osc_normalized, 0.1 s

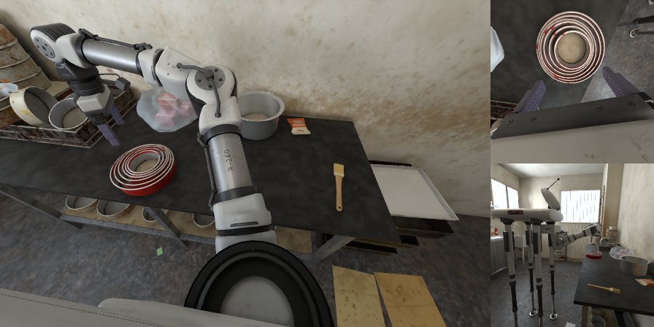R 610 460 984, -7 -3 -100, -87 -49 8, 110. Base. Head 8 50. Camera 246 11 1327, 64 9 -77, 14 -99 0

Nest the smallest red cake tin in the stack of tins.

done
